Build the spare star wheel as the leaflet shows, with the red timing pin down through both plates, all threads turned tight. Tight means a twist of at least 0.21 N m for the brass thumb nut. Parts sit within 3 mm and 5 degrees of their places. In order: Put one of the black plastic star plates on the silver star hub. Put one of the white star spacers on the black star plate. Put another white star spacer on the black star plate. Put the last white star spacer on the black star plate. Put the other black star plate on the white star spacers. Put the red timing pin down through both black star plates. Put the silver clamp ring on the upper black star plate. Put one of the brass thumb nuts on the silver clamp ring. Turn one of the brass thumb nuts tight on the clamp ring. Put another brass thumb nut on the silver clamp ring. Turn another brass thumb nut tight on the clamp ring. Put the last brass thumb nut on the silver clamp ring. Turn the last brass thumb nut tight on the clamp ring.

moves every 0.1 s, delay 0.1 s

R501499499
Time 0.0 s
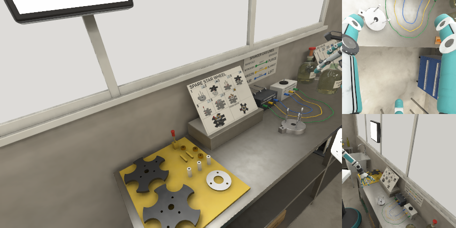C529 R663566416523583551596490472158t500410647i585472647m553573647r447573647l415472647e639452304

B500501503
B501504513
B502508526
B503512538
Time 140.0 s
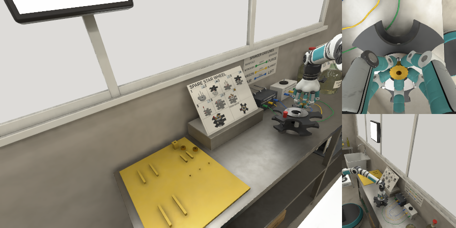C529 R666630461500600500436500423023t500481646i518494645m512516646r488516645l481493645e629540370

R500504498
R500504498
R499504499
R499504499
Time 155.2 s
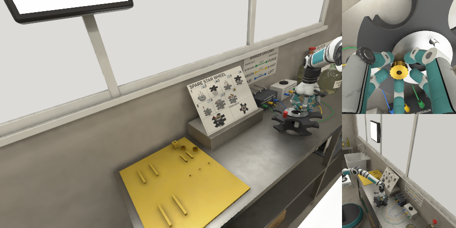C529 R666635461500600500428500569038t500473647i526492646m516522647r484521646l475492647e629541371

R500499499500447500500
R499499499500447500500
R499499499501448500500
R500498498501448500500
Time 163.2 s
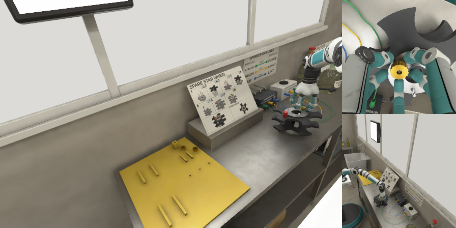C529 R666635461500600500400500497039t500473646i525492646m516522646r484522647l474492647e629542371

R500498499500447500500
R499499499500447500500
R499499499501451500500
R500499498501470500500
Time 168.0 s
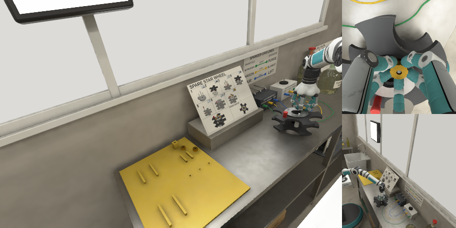C529 R666635461500600500481500402022t500481645i518494645m511516645r488515646l482494645e629542371

R500497498501491500500i501500500m501500500
R500497498500479500500i501499499r500500499
R500498498500466500500t500499499m501500499r500500499l500500499
R500499499500456500500t500497499i503499499m502502499r499502499l498500499
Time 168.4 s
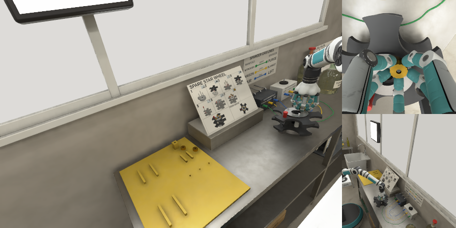C529 R666635461499600500505500400026t500479645i520494645m512517646r487517647l480493646e630541371

R500499498500450500500t500496499i503499500m502503499r499503499l497500499
R499499498500447500500t500497500
R499499498500447500500t500500501m501501501
R499499499501447500500t500499501i502499501m501501501r498502501l498499501
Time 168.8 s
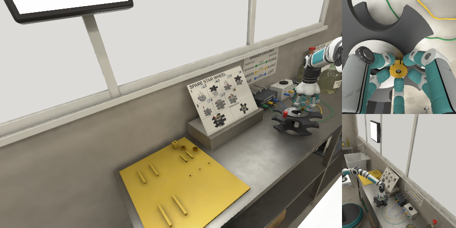C529 R666635461500600500578500437033t500476645i523493645m514520645r486520646l477493645e629542371

R500499499501447500500t500498501l498499501
R500499499500448500500i502499501m501501501l498499501
R500499498500448500500t500498501i502499501
R499499498500447500500m501501501r500501500
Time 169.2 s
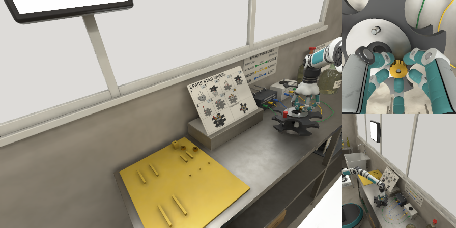C529 R666635461500600500600500501036t500474646i524492646m515521646r484521646l476492646e630542371

R500498499501447500500l499500501
R500498499501447500500
R500498498500448500500
R499498498500448500500
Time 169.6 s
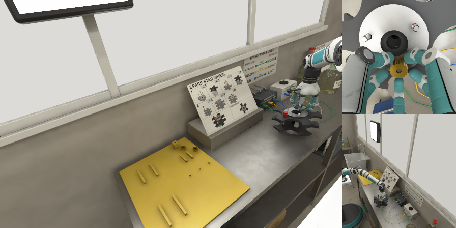C529 R666635461500600500569500572037t500473646i525492646m515521646r484522646l474492647e630541371

R499499499500447500500
R500499499500447500500
R500499499500447500500
R500498499501447500500
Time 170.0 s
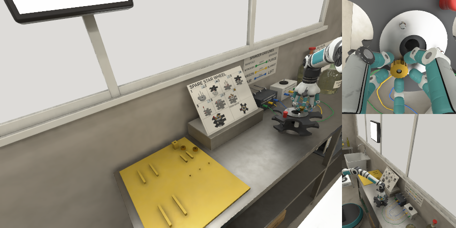C529 R666635461499600500488500599037t500473646i525492646m515521646r484522646l474492647e630542371

R499498498501448500500
R499498498500448499500
R500499499500447499500
R500499499500447500500
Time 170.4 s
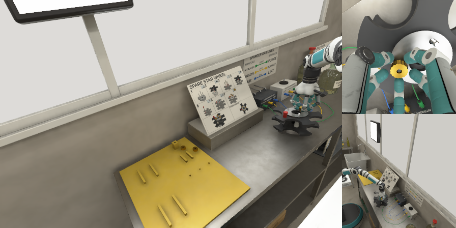C529 R666634461500600500428500569037t500473646i525492646m515521646r484522646l474492647e629541371

R500499499500448500500
R500498499501448500500
R499498498501447500500
R499498498500447500500
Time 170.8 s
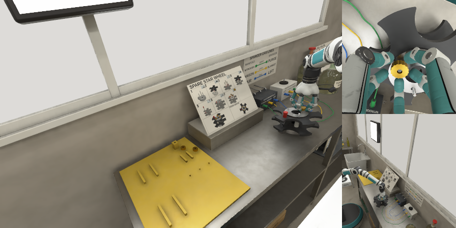C529 R666634461500600500401500488037t500473646i525492646m515521646r484522646l474492647e629541371

R500499499500447500500
R500499499500447500500
R500498498500451500500
R499498498501470500500
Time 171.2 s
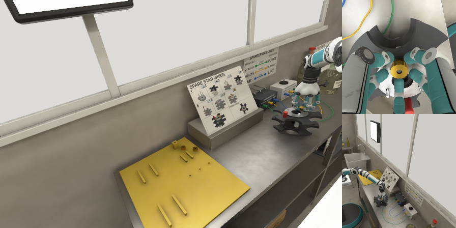C529 R666634461500600500431500427037t500473646i525492646m515521646r484522646l474492647e630542371

R499499499501489500500
R500499499
hold
hold
hold
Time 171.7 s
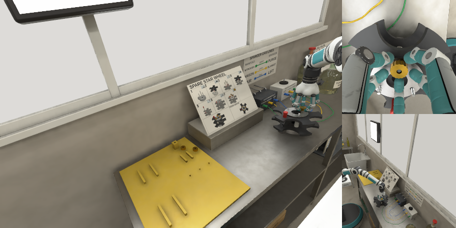C529 R666635461500600500446500416037t500473646i525492646m515521646r484522646l474492647e629541371

R500498499500502500500t500503500i497501500m498498500r502497500l504501499
R500498499500503500500t500505500i496501500m497496500r503496500l506502499
R500499498500505500500l505501500
R499499498500508500500t500505500i496501500m497496500r503496500l504501500
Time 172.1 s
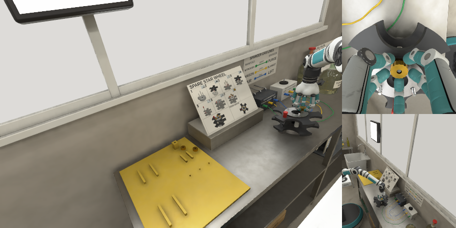C529 R666634461500600500443500418032t500476647i523492646m514519646r486519647l478493646e630541371

R499498499500517500500t500505500i496502500m497496500r503496500l504501500
R500498499500529500500i496502500r503496500l504501500
R500499499500541500500t500502498i497501498m497497498r502497498l504501498
R500500498500549500500t500508495i489503494m492490493r507489493l512503493
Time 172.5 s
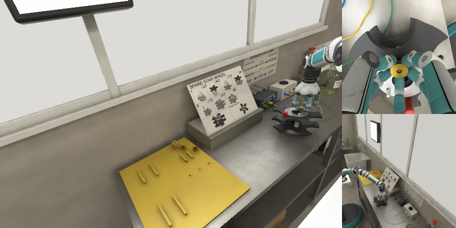C529 R666634461500600500419500441026t500480647i520494647m513517647r488517648l480494647e629541371

R500500498500552500500t500514492i482506489m487483487r511483487l519506488
R500499499500553500500t500515492i480507488m486482487r513481487l521507487
R500498499500554500500r512482487
R500498499500554500500
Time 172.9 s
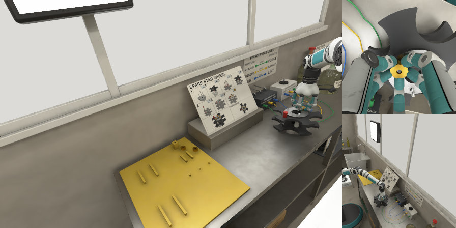C529 R666635461500600500401500515023t500481646i518494645m512516646r489516646l482494646e629541371

R500498499500553500500l520506488
R500498499500553500500
R500499499500554500500
R500499499500554500500
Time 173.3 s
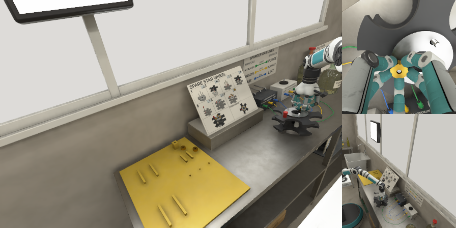C529 R666635461500600500442500581022t500481646i518494645m512515646r489516646l482494646e629541371

R500499499500554500500
R500499499500554500500
R500499499500553500500
R500499499500553500500
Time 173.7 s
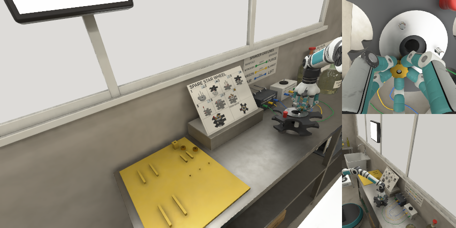C529 R666635461500600500518500598022t500481646i518494645m512515646r489516646l482494646e629542371

R500499499500554500500
R500499499500554500500
R500499499500553500500
R500499499500553500500
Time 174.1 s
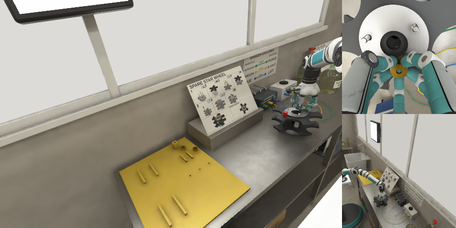C529 R666635461500600500583500555022t500481646i518494645m511515646r489515646l482494646e629542371

R500499499500554500500
R500499499501552500500
R500500499501543500500
R500500499500534500500
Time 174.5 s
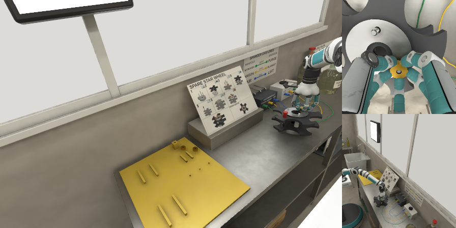C529 R666635461500600500597501476022t500481646i518493645m512515646r489516646l482494646e630542371

R500499499500529500500
R500500499500528500500t500515492i482507489m485484487r511482488
R500500499500528500500
R500500499500529500500
